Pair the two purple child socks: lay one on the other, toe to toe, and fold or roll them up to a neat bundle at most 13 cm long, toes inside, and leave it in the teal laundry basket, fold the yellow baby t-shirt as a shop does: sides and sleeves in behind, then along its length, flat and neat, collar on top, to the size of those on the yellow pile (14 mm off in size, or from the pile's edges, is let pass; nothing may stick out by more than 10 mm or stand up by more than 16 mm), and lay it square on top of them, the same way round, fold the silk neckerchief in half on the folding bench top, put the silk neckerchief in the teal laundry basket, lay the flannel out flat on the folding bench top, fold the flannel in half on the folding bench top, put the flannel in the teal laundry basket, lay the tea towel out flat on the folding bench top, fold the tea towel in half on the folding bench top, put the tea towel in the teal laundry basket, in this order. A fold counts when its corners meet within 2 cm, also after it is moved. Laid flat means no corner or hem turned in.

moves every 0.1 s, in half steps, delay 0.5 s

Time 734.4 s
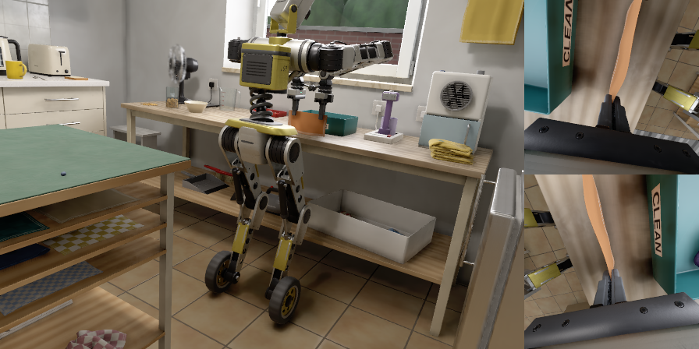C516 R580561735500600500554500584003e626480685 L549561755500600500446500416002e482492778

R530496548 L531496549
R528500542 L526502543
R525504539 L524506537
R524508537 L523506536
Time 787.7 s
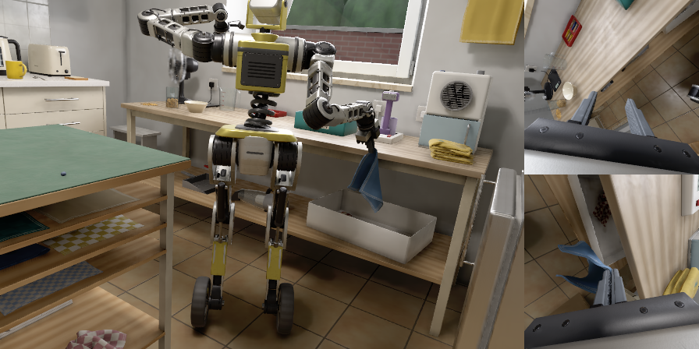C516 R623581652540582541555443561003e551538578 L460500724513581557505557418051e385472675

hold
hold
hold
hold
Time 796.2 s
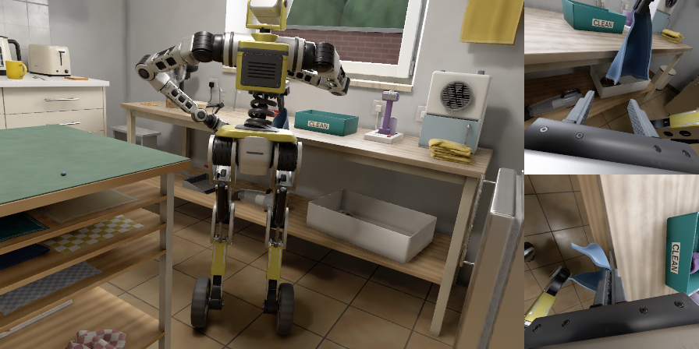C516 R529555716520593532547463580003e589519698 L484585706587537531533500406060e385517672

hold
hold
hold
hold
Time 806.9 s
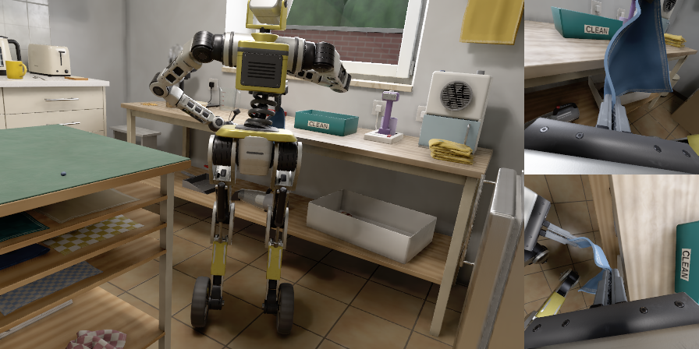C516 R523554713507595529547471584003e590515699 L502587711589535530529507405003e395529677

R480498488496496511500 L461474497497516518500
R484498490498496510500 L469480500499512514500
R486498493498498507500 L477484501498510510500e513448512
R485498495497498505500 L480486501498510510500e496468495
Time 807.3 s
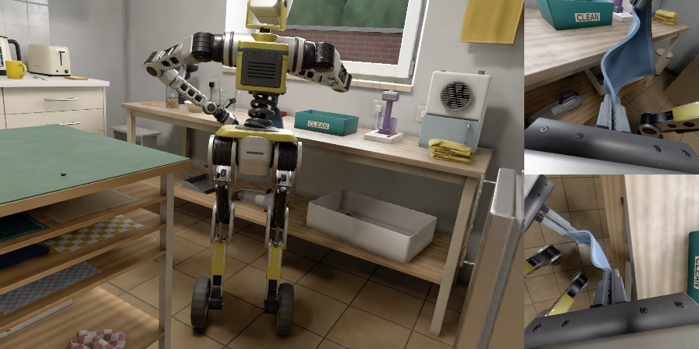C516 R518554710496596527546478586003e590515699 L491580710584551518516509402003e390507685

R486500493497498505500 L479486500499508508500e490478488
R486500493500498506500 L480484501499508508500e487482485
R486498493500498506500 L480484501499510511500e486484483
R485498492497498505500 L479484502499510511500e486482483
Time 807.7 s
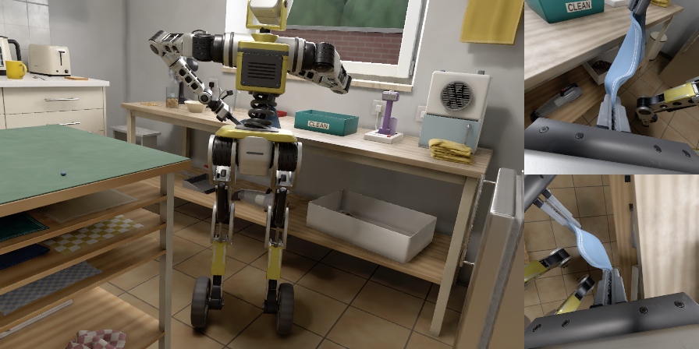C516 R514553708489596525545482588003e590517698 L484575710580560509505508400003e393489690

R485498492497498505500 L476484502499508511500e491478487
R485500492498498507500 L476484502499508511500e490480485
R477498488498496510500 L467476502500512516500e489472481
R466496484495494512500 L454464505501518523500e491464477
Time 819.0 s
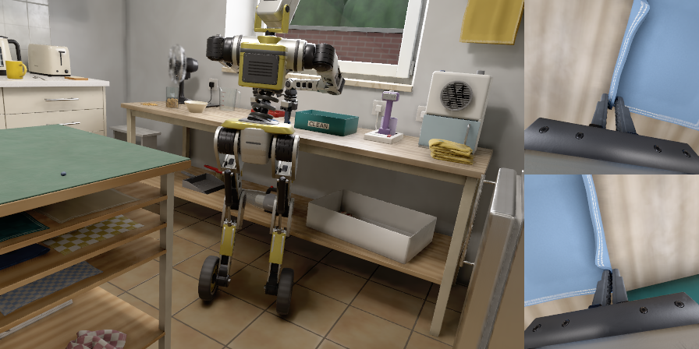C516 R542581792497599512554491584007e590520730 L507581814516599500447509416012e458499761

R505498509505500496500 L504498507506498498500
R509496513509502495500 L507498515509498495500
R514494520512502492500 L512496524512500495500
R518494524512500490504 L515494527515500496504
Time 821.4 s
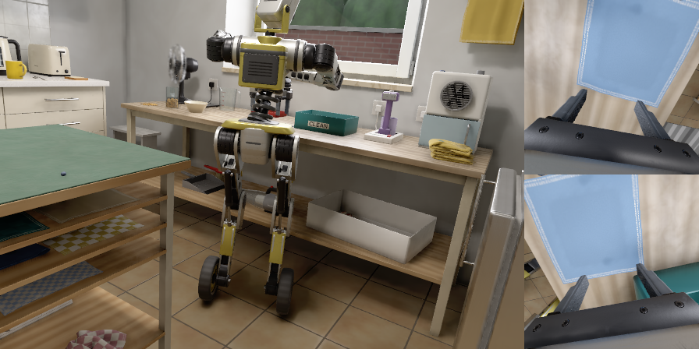C516 R533567780501600502554498584085e588516733 L500567801501600501446502416085e448481760

hold
hold
hold
L502500499
hold
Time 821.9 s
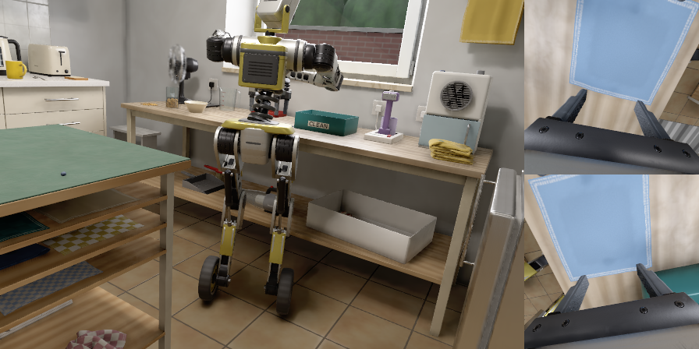C516 R532567778500600500554500584085e588516733 L499567800500600500446500416085e447480760

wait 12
R499510498 L500512497
R499522496500502500500 L502524496500502500500
R499532493500504500500 L502532493
R501536492 L502536493500502500500
R499538490500502500500 L504538492500504500500
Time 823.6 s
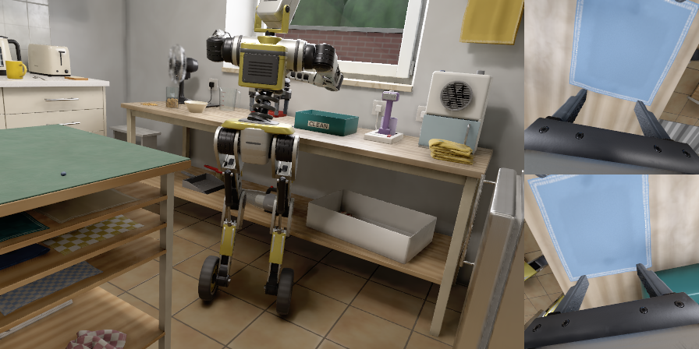C516 R532567778500600500554500584085e588516733 L499567799500600500446500416085e447480760

R499538493500502500500e500510494 L503538495
R500534494500502500500 L502532496500502500500e503528503
R499526496500502500500 L502526496e500528503
R499520498 L500520497e496524501
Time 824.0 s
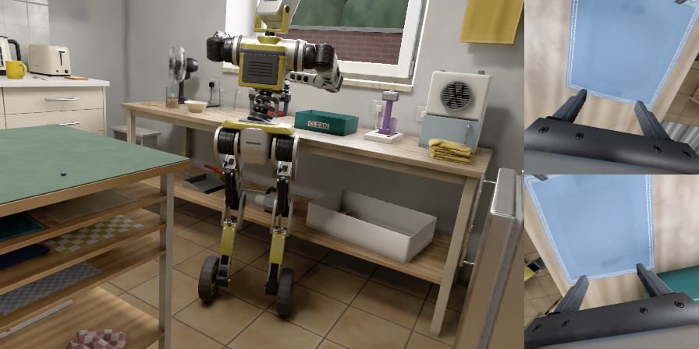C516 R532572777500600500555500583085e588519731 L499572798500600500445500416085e448484761

R500516500 L500516500e494518500
R500514500 L500514500
R500510500 L501510502
R500508500 L500508500
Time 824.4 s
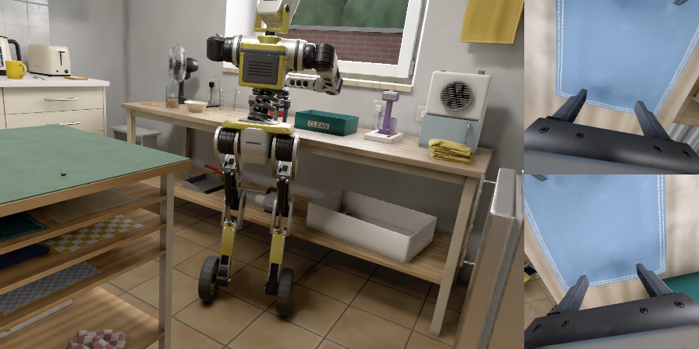C516 R532580776500600500557500582085e588522730 L500580797500600500443500418085e449489761

L500506500
hold
R500504500
hold
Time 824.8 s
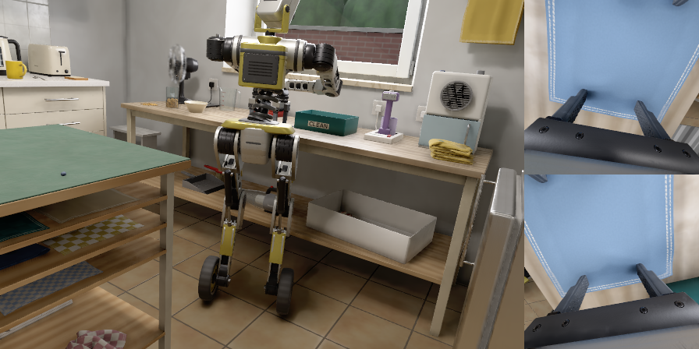C516 R531583776500600500557500582085e587523730 L500583797500600500443500418085e449492761

hold
hold
R500502500 L500504500
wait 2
R500502500500500500497 L500504500500500500497
L500504500500500500496
R500502500500500500497
L499504498500500500497
R502504499500500500497
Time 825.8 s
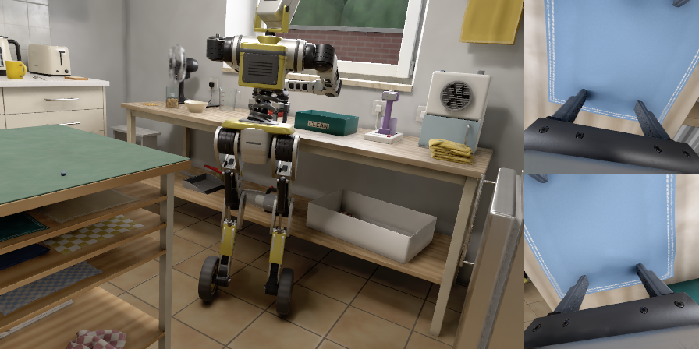C516 R531583776500600500557500582085e587523730 L500583797500600500443500418085e449492761

L499504498500500500497
R500502500500500500497
L500504500500500500497
R500502500499500498497
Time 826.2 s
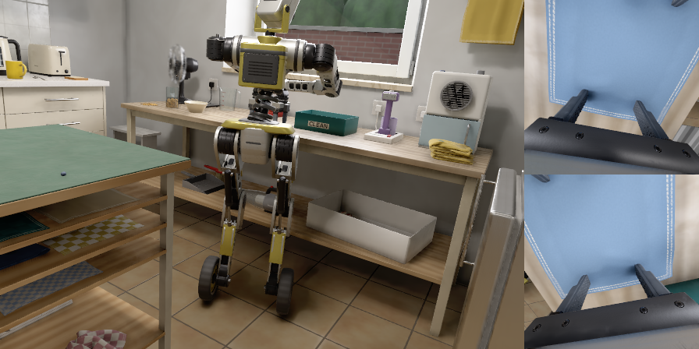C516 R531583776500600500557500582080e587523730 L500583797500600500443500418078e449492761

L500504500500500500497
R501502502500500500497
L500504500500500500497
R502504499500500500497
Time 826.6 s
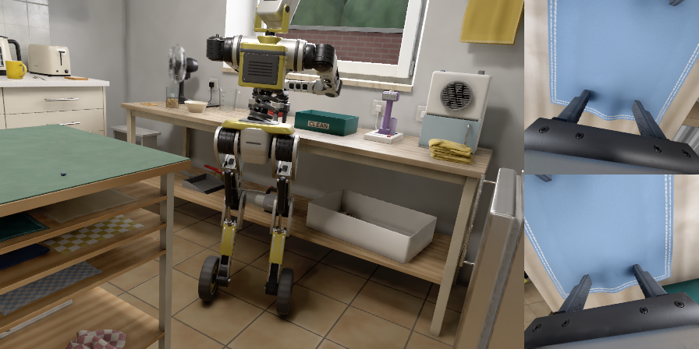C516 R531583776500600501557500582075e587523730 L500583797500600501443500418073e449492761

L499504498500500500497
R502502499500500500497
L500504500500502500497
R501504502500500500497
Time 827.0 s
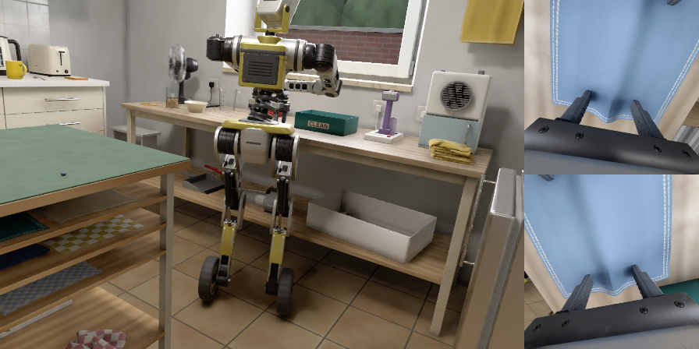C516 R531583776500600500557500582069e587523730 L500583797500600501444500417067e449492761

L500504500500500500497
R500502500500500500497
L499504498498500501497
R501502502499500498497
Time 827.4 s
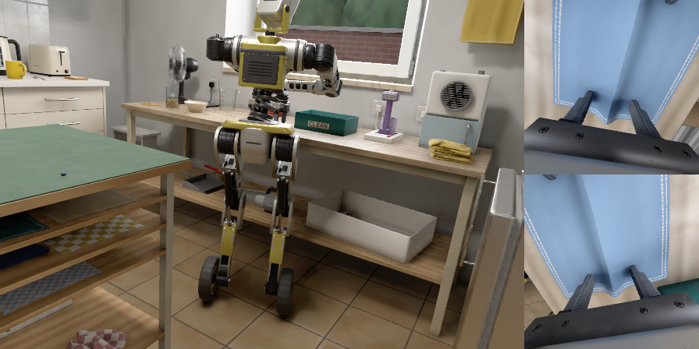C516 R531583776500600501557500582064e587523730 L500583797500600501443500418062e449492761

L500504500500500500497
R500502500500500500497
L499504498500500500497
R500504500500500500497
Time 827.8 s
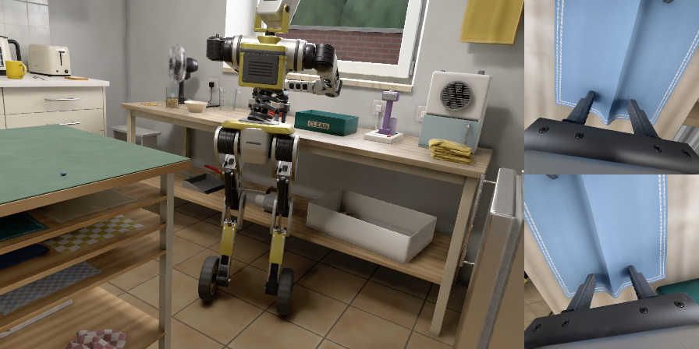C516 R531583776500600501557500582058e587523730 L500583797500600500443500418056e449492761

L500504500499500498497
R500502500500500500497
L500504500500500500497
R501502502500500500497
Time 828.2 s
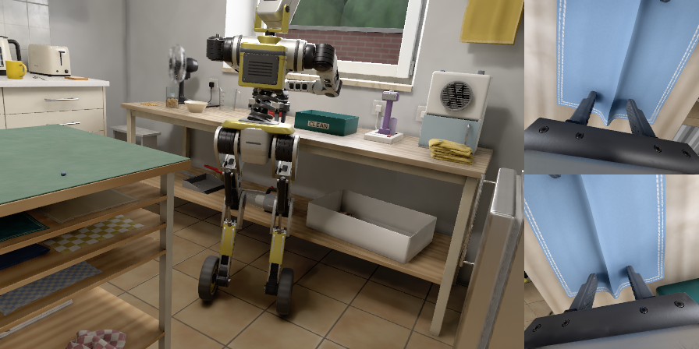C516 R531583776500600500556500583052e587523730 L500583797500600500443500418051e449492761

L499504498500500500497
R500502500500500500497
L499504498500500500497
R502504499500500500497
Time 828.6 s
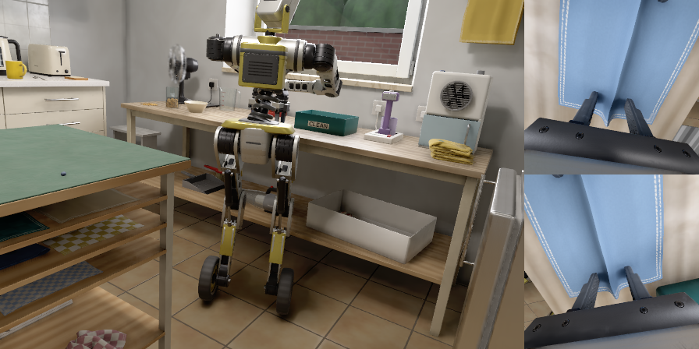C516 R531583776500600500556500583047e587523730 L500583797500600500443500418045e449492761

L500504500498500501497
R501502502498500501497
L500504500500500500497
R500502500500502500497
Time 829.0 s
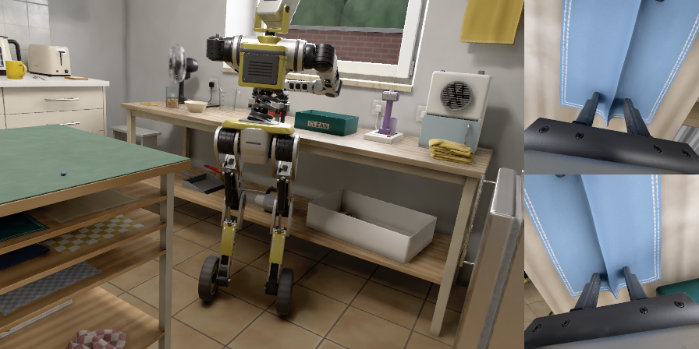C516 R531583776500600501556499583041e587523730 L500583797500600500443501418039e449492761

L499504498500500500497
R500504500499500498497
L499504498500500500497
R500502500500500500497
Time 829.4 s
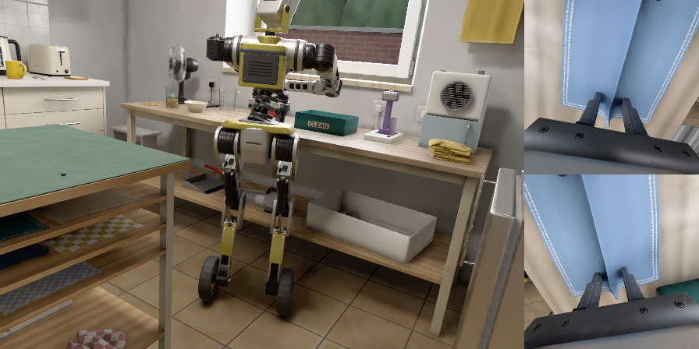C516 R531583776499600500556500583035e587523730 L500583797500600500443500418034e449492761

L500504500500500500497
R502504499500500500497
L500504500500500500497
R500502500500500500497
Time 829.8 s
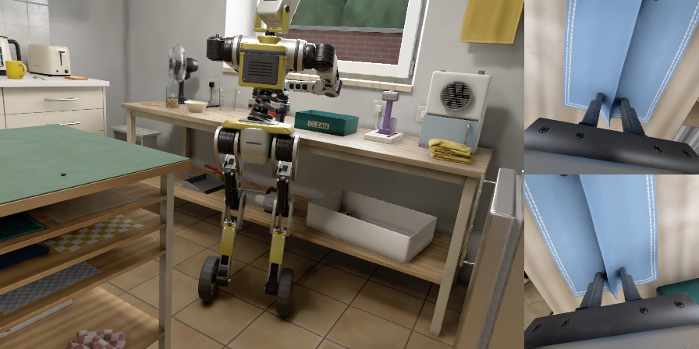C516 R531583776500600500557500582030e587523730 L500583797500600500443500418029e449492761

L500504500498500501497
R500502500500500500497
L500504500500500500497
R501504502500500500497
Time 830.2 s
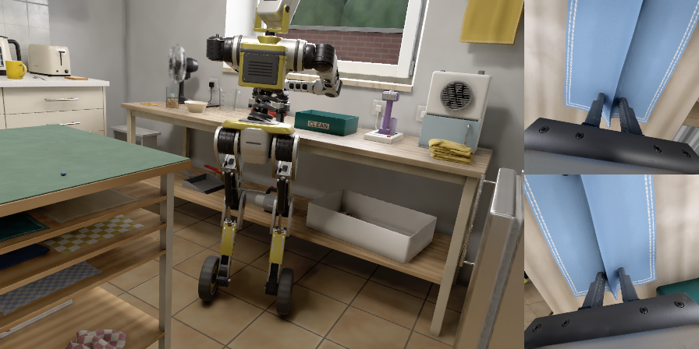C516 R531583776500600500557500582025e587523730 L500583797500600501443500418024e449492761

L499504498500500500497
R500502500500500500497
L499504498500500500497
R501502502500500500497
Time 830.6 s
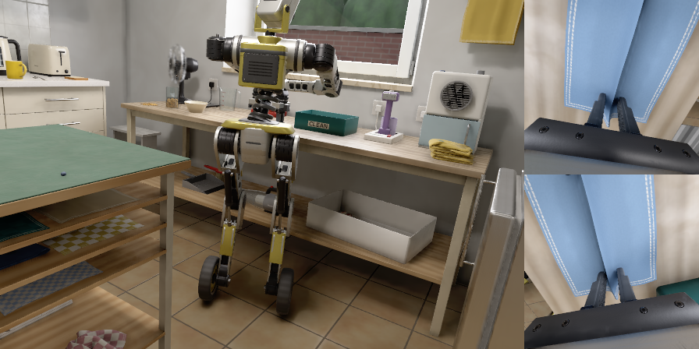C516 R531583776500600501557499582018e587523730 L500583797500600500443500418019e449492761

L499504498500500500497
R501502502499500498497
L500504500498500501497
R500502500500500500497
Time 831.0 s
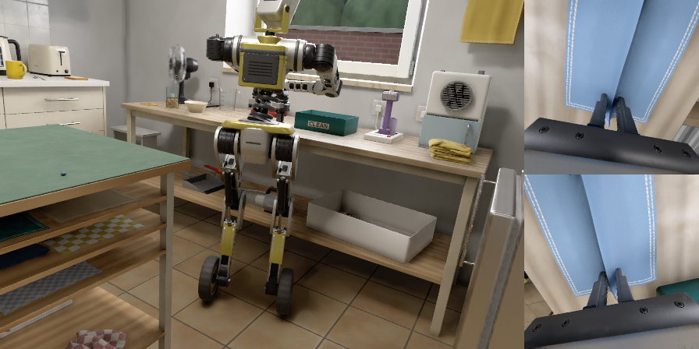C516 R531583776500600501557499582015e587523730 L500583797500600501443500418015e449492761

L499504498500500500497
hold
hold
hold
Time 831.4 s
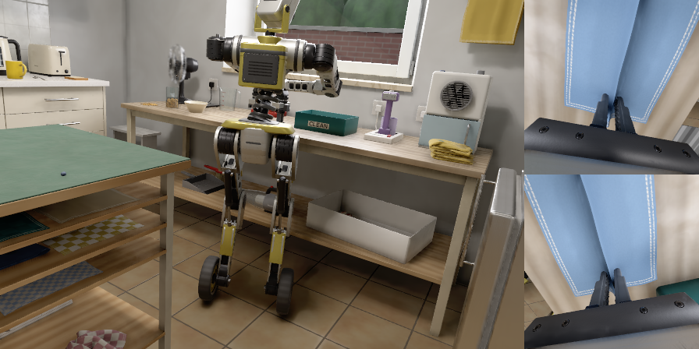C516 R531583776500600500557500582011e587523730 L500583797500600501443500418010e449492761

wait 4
R502490499 L499492498
R500476497500498500500 L499478496
R497464497 L498464494500498500500
R496458495500498500500 L494456492500496500500
R495454494500496500500 L494454490
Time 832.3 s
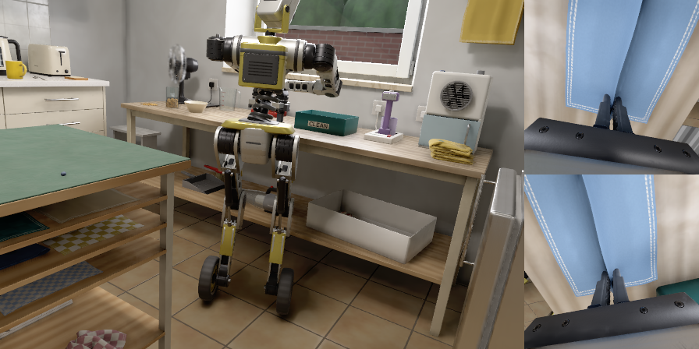C516 R531583776500600500557500582007e587523730 L500583797500600501444501417007e449492761

R494454492 L494456490497498500500
R494460490 L492460488
R492466488500498500500 L491464484500498500500
R486470480 L485470476
